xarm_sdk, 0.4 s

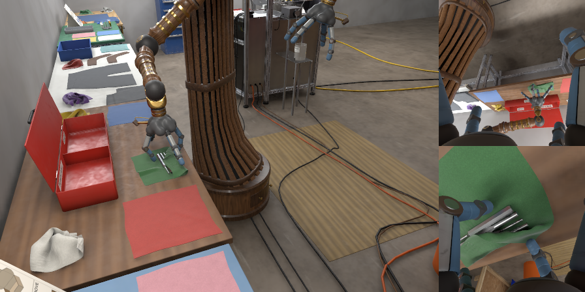R 152 -803 868, 6 -2 -100, 40 92 0, 91, tips 0 -56 179, 146 0 157, 0 55 178, -146 0 158. L 560 -263 1241, -29 -19 -94, 94 -22 -25, 195, tips 0 110 179, 146 0 157, 0 -110 179, -146 0 157. Base. Camera 984 -1693 1599, -46 73 -51, 86 51 -3
right.set_servo_cartesian([152.2, -802.7, 868.3, 179.8, 3.9, 156.4])
right.set_gripper_position(397)
right.move_thumb(0.0, -56.3, 179.0)
right.move_index(146.1, -0.1, 157.5)
right.move_middle(-0.2, 54.6, 178.4)
right.move_ring(-146.0, -0.1, 157.5)
left.set_servo_cartesian([560.3, -262.6, 1240.7, -165.2, 13.8, 80.4])
left.set_gripper_position(850)
left.move_thumb(0.0, 109.7, 178.9)
left.move_index(146.0, 0.0, 157.4)
left.move_middle(0.0, -109.8, 178.8)
left.move_ring(-146.0, 0.0, 157.4)
base.move(0.0, 0.0, 0.0)

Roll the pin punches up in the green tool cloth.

right.set_servo_cartesian([158.2, -796.0, 867.2, 179.7, 3.9, 156.4])
right.set_gripper_position(404)
right.move_thumb(0.0, -55.5, 179.0)
right.move_index(146.4, -0.1, 157.2)
right.move_middle(-0.1, 56.1, 179.1)
right.move_ring(-146.4, -0.1, 157.2)
left.set_servo_cartesian([560.6, -262.9, 1240.5, -165.3, 13.8, 80.4])
left.move_index(145.7, 0.0, 158.2)
